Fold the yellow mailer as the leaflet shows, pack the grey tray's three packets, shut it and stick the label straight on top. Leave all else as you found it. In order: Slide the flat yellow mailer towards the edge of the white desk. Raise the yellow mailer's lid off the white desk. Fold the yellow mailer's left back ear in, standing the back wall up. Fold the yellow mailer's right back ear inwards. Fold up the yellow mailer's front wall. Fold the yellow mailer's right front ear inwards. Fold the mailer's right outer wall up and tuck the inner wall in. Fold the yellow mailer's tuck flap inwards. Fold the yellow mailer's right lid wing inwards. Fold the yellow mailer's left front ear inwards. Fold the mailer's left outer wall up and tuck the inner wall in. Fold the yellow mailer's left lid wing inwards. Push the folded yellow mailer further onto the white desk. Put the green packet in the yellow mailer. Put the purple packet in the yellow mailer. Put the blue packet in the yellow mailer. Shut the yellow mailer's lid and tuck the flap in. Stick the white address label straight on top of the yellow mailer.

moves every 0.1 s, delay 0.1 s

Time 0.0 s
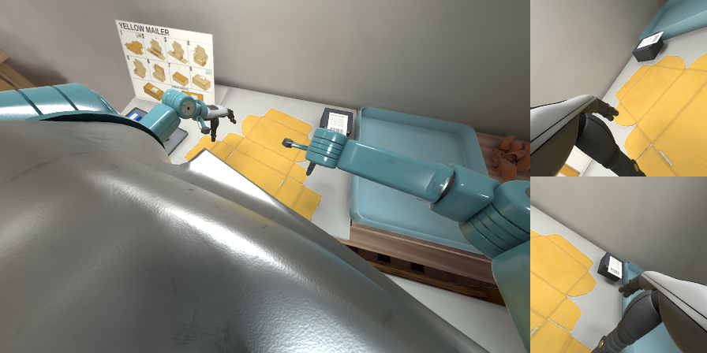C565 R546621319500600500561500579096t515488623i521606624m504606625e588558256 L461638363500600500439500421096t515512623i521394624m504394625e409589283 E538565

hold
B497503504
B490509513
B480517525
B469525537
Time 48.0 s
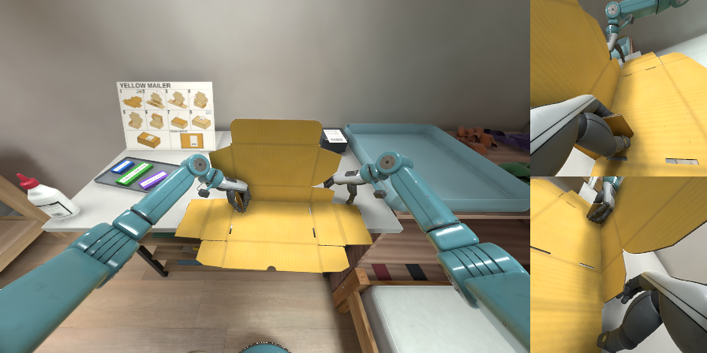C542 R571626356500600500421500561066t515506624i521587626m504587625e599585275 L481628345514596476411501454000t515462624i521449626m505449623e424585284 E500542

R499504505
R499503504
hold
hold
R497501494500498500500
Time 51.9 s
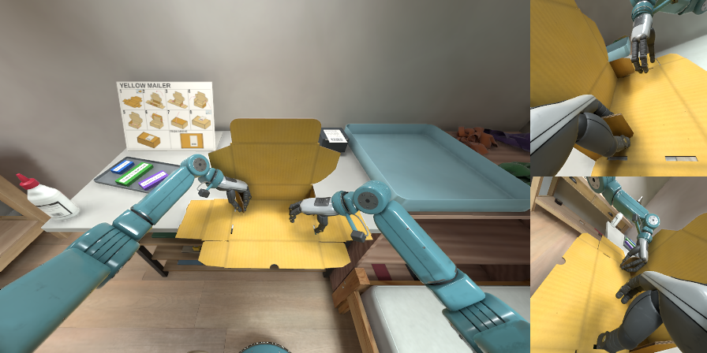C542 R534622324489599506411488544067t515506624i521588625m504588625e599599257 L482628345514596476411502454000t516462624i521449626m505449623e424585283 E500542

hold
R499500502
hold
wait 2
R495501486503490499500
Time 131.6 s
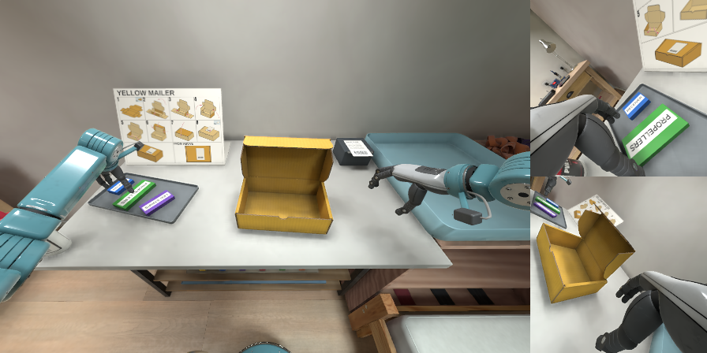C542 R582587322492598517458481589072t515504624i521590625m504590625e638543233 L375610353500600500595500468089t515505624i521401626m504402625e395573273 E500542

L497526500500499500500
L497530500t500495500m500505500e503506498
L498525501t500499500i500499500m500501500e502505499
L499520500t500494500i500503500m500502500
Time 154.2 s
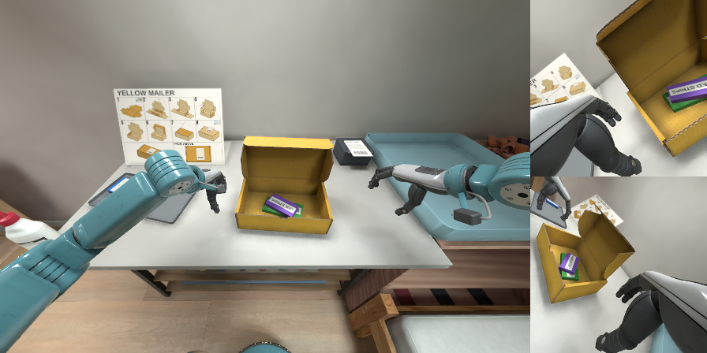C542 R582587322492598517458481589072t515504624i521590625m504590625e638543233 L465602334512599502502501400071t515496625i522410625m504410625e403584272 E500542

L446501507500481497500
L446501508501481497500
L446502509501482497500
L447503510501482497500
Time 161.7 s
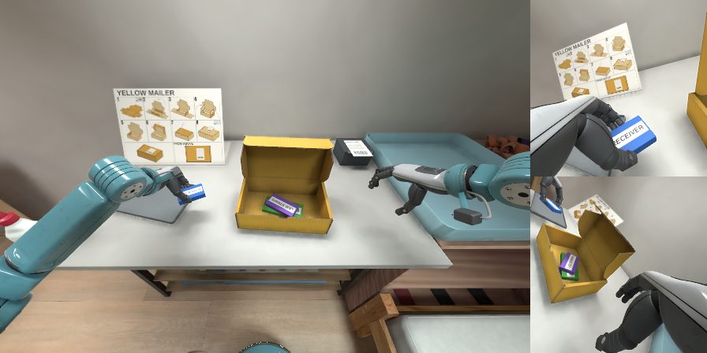C542 R582587322492598517458481589072t515504624i521590625m504590625e638543233 L447601337533593514537500407047t515486625i521424625m504424625e394586260 E500542

L556499491499517500500
L556499494500517499500e525505521
L556500496500517499500e527503522
L556500498500517500500e531502522
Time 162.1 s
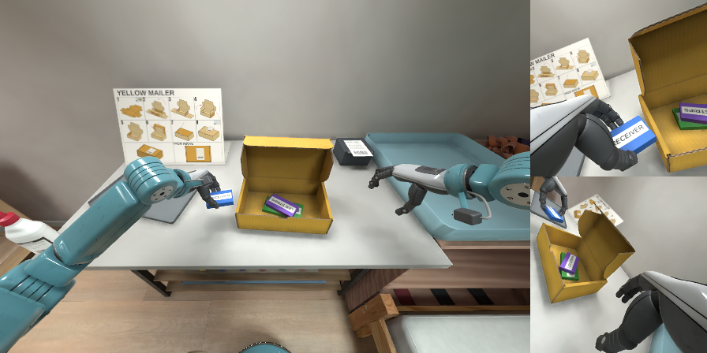C542 R582587322492598517458481589072t515504624i521590625m504590625e638543233 L471601334535593505513500401047t515486625i521424625m504424625e405588269 E500542

L557500500500517500500e534501522
L558500502500518499500e535499521
L557500503500518499500
L553499504500517499500
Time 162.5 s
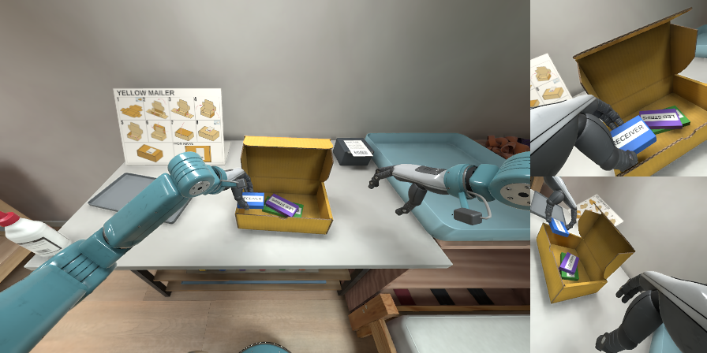C542 R582587322492598517458481589072t515504624i521590625m504590625e638543233 L495601333535593495487500401047t515486625i521424625m504424625e420588279 E500542

L548499506500515500500
L536502509500511500500
L520505512501506499500
L508515517501502499500
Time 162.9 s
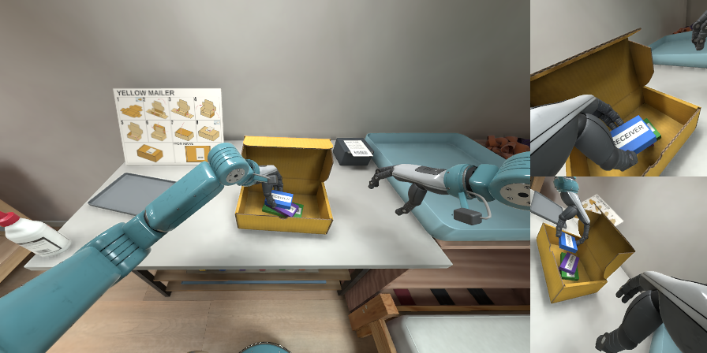C542 R582587322492598517458481589072t515504624i521590625m504590625e638543233 L513601336533594488468499405047t515486625i521424625m504424625e431585284 E500542

L503528524
L502534524
L501531516
L500524507
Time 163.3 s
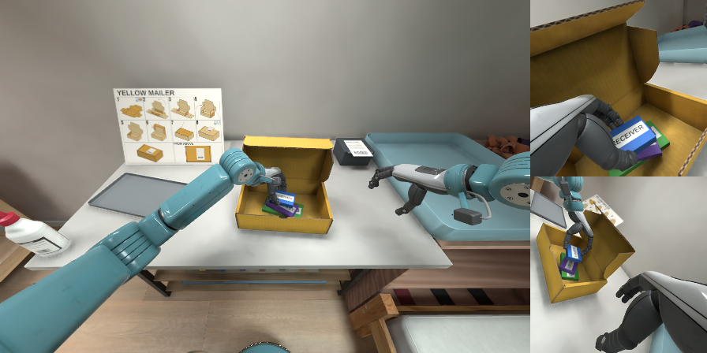C542 R582587322492598517458481589072t515504624i521590625m504590625e638543233 L515612345534593488467500406047t515486625i521424625m504424625e435587283 E500542

L499516502
L499509500
L500504500
hold
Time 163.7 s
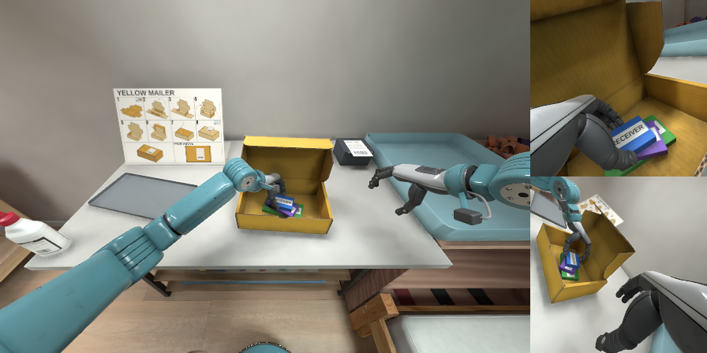C542 R582587322492598517458481589072t515504624i521590625m504590625e638543233 L515618346534593488467500406047t515486625i521424625m504424625e435588282 E500542

hold
R497501505500498500500t500505500i500495500m500495500 Lt500494500i500504500m500502500
R494502509500497500500 L500500500t500501500i500501500m500501500
R493503511500496500500t500505500i500495500m500495500 L500497500i500499500m500499500
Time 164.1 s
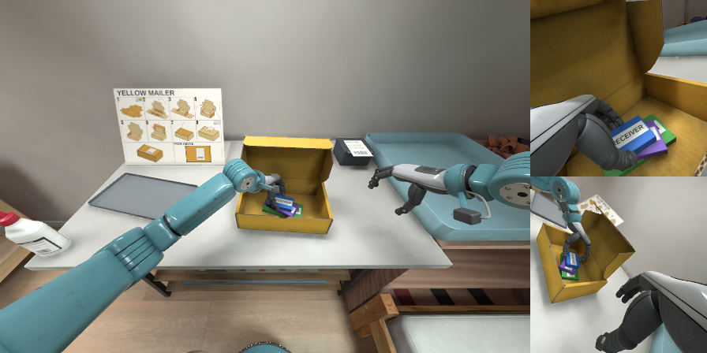C542 R582588322492598517457481588070t515504624i521589625m504589625e638544234 L515618346534593488467500406047t515486625i521424625m504424625e436588283 E500542

R494503512500496500500t500505500i500495500m500495500 L500492500t500501500i500498500m500498500
R493502511501496500500t500505500i500495500m500495500 L500480497t500501500i500497500m500497500
R493503511501496500500t500505500i500495500m500495500 L500470491t500502500i500497500m500497500
R493503511500496500500t500504500i500495500m500495500 L498465479t500507500i500491500m500491500e490492504
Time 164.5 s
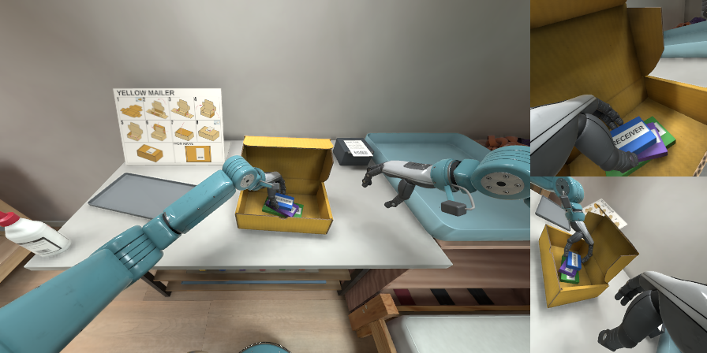C542 R579589327491598516452481586057t515511624i521582625m504582625e636550239 L515615346534593488467500406051t515488625i521422625m504422626e435587283 E500542

R493503511500496500500t500504500i500495500m500495500 L497464469501500501500t500512500i500487500m500486500e487495502
R493502511500496500500t500504500i500495500m500495500 L497467469506498503500t500516500i500483500m500483500e490498500
R494502510500497500500t500504500i500495500m500495500 L496472474512496505500i500486500m500486500e494498501
R495502509501497500500t500504500i500495500m500496500 L497477479516494509500
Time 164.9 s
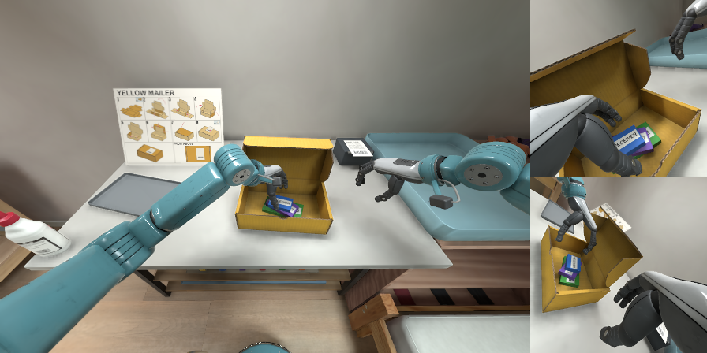C542 R575590332489598516446481582044t516516624i521575625m504575625e633557246 L514598334531595495469506405083t515503625i521405626m504406626e430585284 E500542

R494503509501497500500t500504500i500495500m500496500 L496480482518492512500
R494502509500496500500t500504500i500495500m500496500 L497479485518491513500
R494502510500497500500t499504500i500495500m500496500 L498476488516491513500
R494503510500497500500t499504500i500495500m500496500 L499469493510494510500
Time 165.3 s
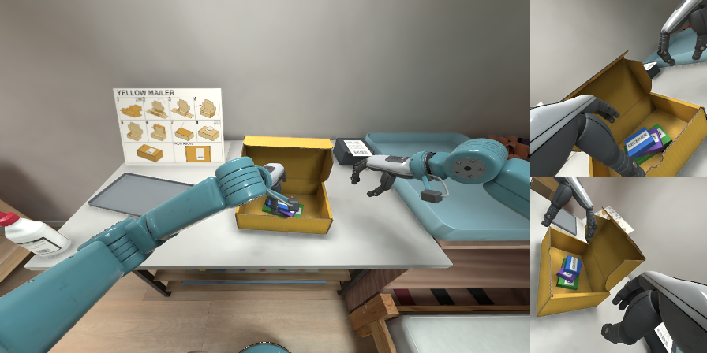C542 R573591336488598516442481579034t516521624i521569625m504570625e631560251 L511589328514596523478526406092t515507625i521400625m504400626e435582287 E500542

R494503511500496500500t500504500i500495500m500496500 L500461498504497505500e513470518
R494502511500496500500t500505500i500495500m500496500 L500453502501499502500e505454522
R493503511501496500500t500505500i500495500m500496500 L500450505e500444522
R493503511501496500500t500505500i500495500m500496500 L501458511497500501500e497447517
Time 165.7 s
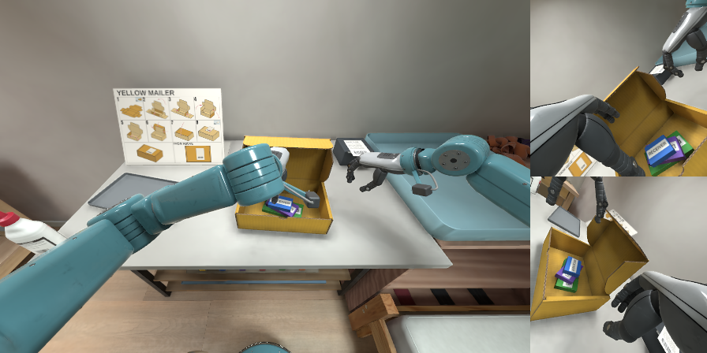C542 R570592340488598515439481577025t515525624i521564625m504566625e628562255 L511575327507595530480531407092t515507625i521400625m504400626e438571293 E500542

R493503511500496500500t500505500i500495500m500496500 L502471520494500501500e496453512
R494503511500497500500t500505500i500495500m500496500 L503485536490500502500e498460507
R493503511500497500500t500505500i500494500m500495500 L503494549488500502500e506470504
R493502511501496501500t500505500i500494500m500495500 L504500555488501502500e514482502
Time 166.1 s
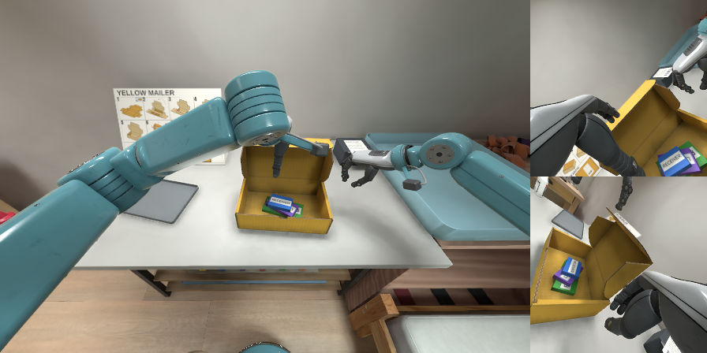C542 R567594345487598515434480573012t515532624i521557626m504560625e624565261 L512561338503598520480520404092t515506625i521400625m504400626e438547299 E500542

R493503510500496501500t500505500i500494500m500495500 L504506553490501502500e523488502
R494502511500496500500t500505500m500495500 L503510539494500501500e518495500
R494502511500496500500t500505500m500495500 L502513522497500500500
R493503510500496500500t500505500m500496500 L501519510
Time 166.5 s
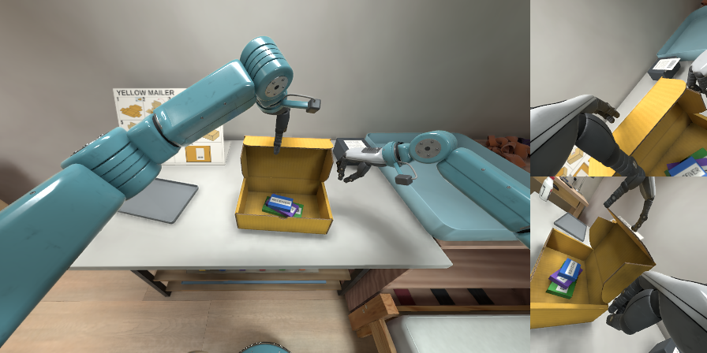C542 R564594350485598514430480569000t515537625i521551626m504554625e620567266 L513564356501600507479507402092t515506625i521400625m504400626e445544299 E500542

R493503510501497500500t500505500m500497500 L501522504
R496501507501498500500t501509497i499494498m500497499 L500515502
Rt502517493i498488495m500495497
R500500500t501510496i499493497m500497498 L500501500
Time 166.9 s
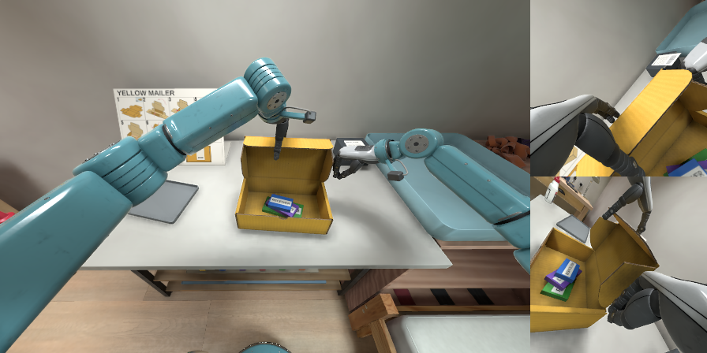C542 R562595353484598514428479566000t515541625i521551626m504550625e617568269 L513570358501600506479506402092t515507625i521400625m504400626e446547299 E500542

Rt501504499i500496499m500499500
Rt501501499i501498499m500501501
R499500502 L499501491
R498500504 L498502475
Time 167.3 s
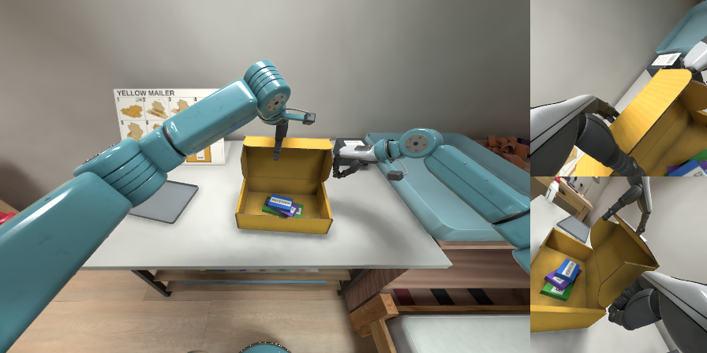C542 R562596353484598514427479565000t515542624i521551626m504550625e617568269 L513571358501600506479507402092t515507625i521400625m504400626e445548299 E500542

R498500504 L497504463
R499500503 L497506459
L497510460e487509499
L498513462e486502499
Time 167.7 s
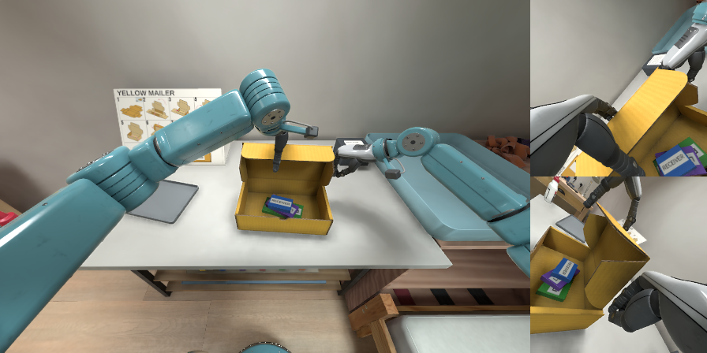C542 R562596355484598514427479566000t515541624i521551626m504550625e616568270 L512572345502600507479507402092t515507625i521398625m504400626e440552299 E500542

R492498501 L498518463e487502499
R479496503 L497523464i500503501e489506498
R466498504 L497524470e491506498
R459501504 L498518481e494501499
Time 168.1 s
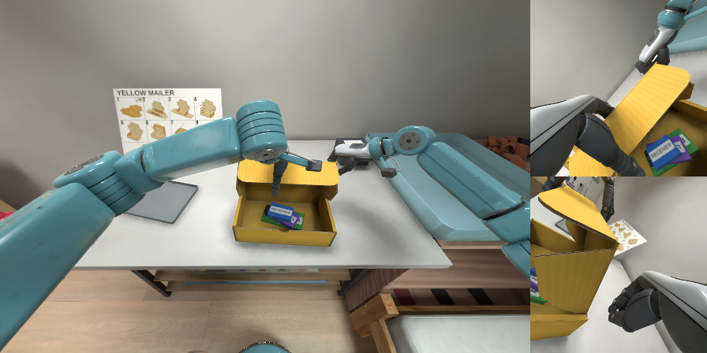C542 R557595356484598514427479565000t515541624i521551626m504550625e614568272 L511579329502600508479508403093t515507625i521398625m504399626e434554298 E500542

R455505503 L499513489t500498501i500505501e497500500
R453509503 L500512494t500492502i500507502m500503500
R455511502 L500511497t500487502i500510502m500504500
R463511501 L500509499t500485503i500511503m500505501
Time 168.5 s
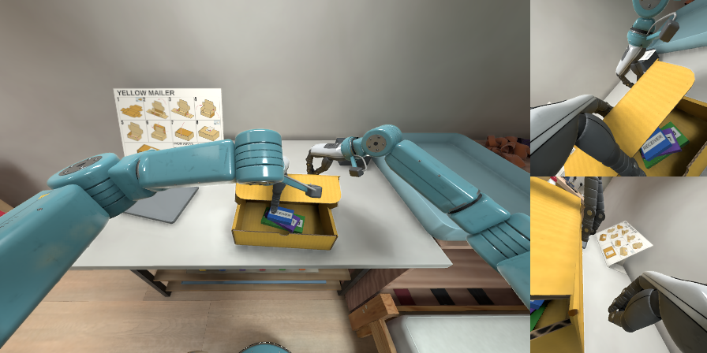C542 R537597357485598514427479565000t515541624i521551626m504550625e603572281 L511583323502600509479510403096t515509624i521396624m504397625e433554298 E500542

R474510499 Lt499488502m500506501
R484508497 L500506502t498493501m500505501
R491506497 L500502508497500501500t498496501i500510502
L501497516498500501500t498497501i500509502m501504501
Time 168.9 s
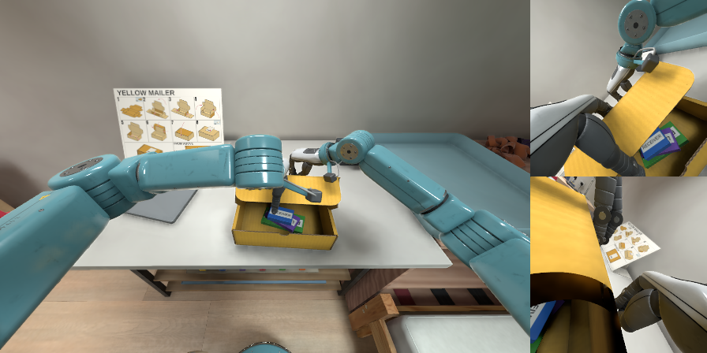C542 R527600356485598514427479566000t515541624i521551626m504550625e599574282 L511584323503599510479510403093t516505625i521396624m504397625e432554298 E500542

L502498524500500501500t499497501i500507502
L503505528502501500500i500505502
R500501500 L503508525502500499500t501494501i500504501m500501500
Lt503492502i500504501
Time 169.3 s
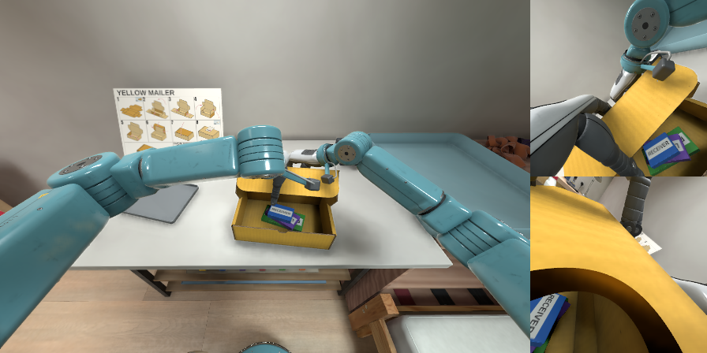C542 R526600356485598513427480566000t515541624i521551626m504550625e598574282 L511584332503599513479514403093t513508624i521400626m505400625e433554298 E500542

Lt503491502i500504500m499501500
Lt503495501
L501500502t503497501i499502500
Rt501504500i499497499 L501497501499501501500t503500500i499501500m500499500
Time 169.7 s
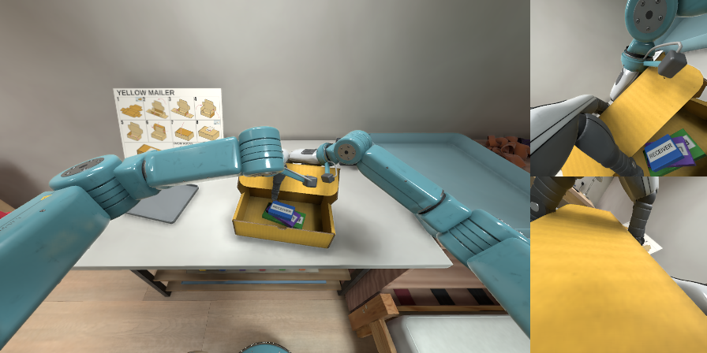C542 R526600356485598513427480566000t515541624i521551626m504550625e598573283 L512584334503599514479514403088t513504625i522401626m504401625e433554298 E500542

L501487499498503501500t503501500i499500500
L500476498496504501500
Rt501503499i500497499 L499475495495505501500t501500500m500499500e499482502
L499482491496504501500t499500500i500499500
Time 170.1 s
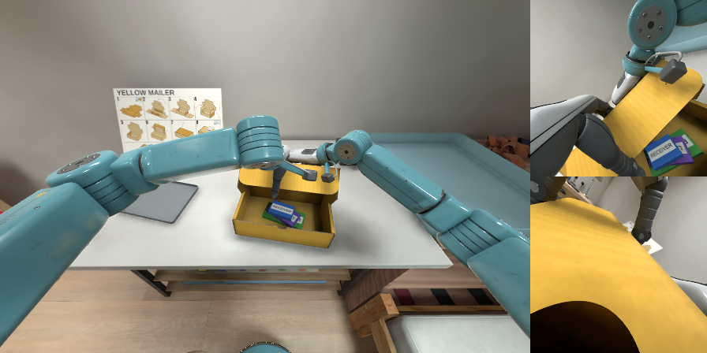C542 R526600356485598513427480566000t515542624i521552626m504550625e598573282 L512580333503599511475511404091t516506625i521401625m504400625e433552298 E500542

L498490488498503501500
L498497488
L499500494499500500500
hold
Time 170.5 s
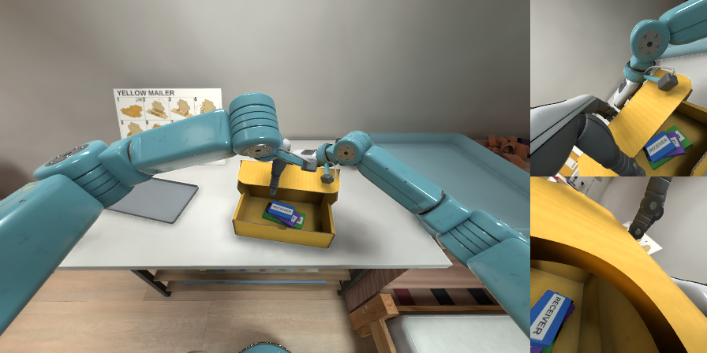C542 R526601356485598513427480566000t515542624i521552626m504550625e598574282 L511575328502600507471507405092t515507625i521399625m504399625e432548298 E500542

Li501501500
R500500500500500500500t500502499 L500502496
R501501500 L498508485i501502501
L496514476i500502501
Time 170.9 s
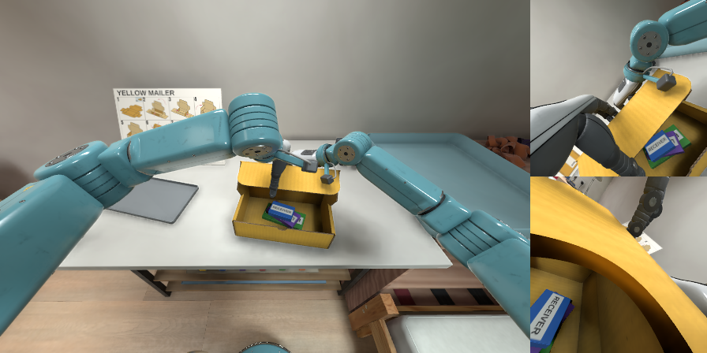C542 R526601355485598513427480566000t515542624i521552626m504550625e598574282 L511575327502600507471507404093t515507625i521398625m504399625e432549298 E500542

R501501500 L496518474
L497519478i500503501
L497519482
L498516486
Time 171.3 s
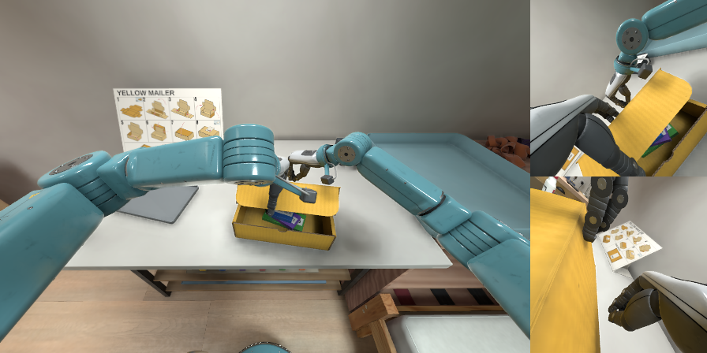C542 R526601356485598514427480566000t515541624i521551626m504550625e598574282 L509581318502600507471507405093t515507625i521399625m504399625e430553297 E500542

L499510492i500503500
hold
hold
Rt501503499 L500500500
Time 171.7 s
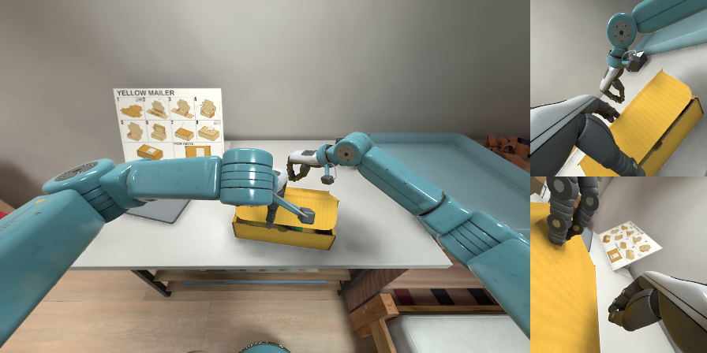C542 R526601356485598514427480566000t515541624i521551626m504550625e598574282 L509586314502600507471507405092t515507625i521400625m504399625e430556297 E500542

hold
R501497489500502500500
R503493475500506500500 Li499501501
R503494472500506501500
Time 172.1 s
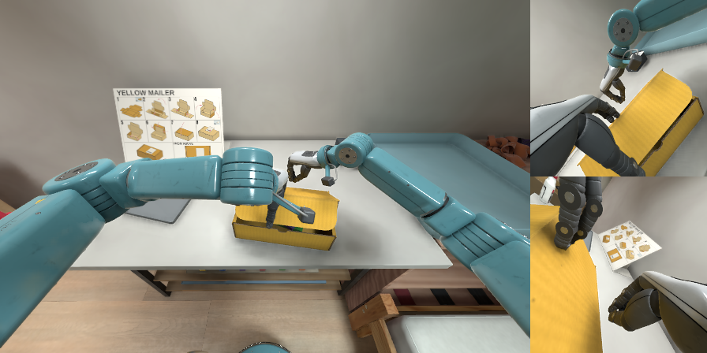C542 R527600351486598514430480568000t515542624i521551626m504550625e602575279 L509586314502600507471507404092t515507625i521400625m504399625e430556297 E500542

R501499479500504501500
R500504488 L500500501i500501500
R499506494 L500498502500500500500
R499506496t502510497i499492497m501497499 L502494505501500500500
